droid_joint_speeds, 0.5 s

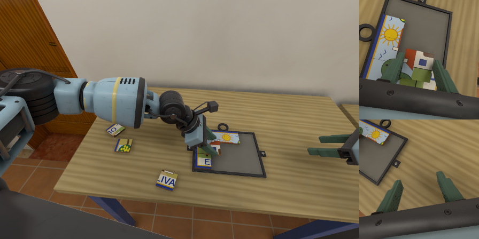R joints 61 65 -39 103 -91 60 -26, 540 -323 106, 41 51 -76, 77 -64 -1, 64. L joints 105 29 -102 99 -87 37 -16, 498 -15 62, 10 -63 -77, -99 -16 0, 54. Torso joints 447. Base. Head 14 47. Camera 168 19 520, 66 16 -73, 24 -97 0

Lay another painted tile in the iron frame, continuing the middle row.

[0.00, 0.00, 0.00, 0.00, 0.00, 0.00, 0.00, 0.42, -0.07, -0.19, 0.04, -0.25, 0.06, 0.01, -0.12, 0.59, 0.000, 0.000, 0.000, 0.000, 0.00, 0.00]
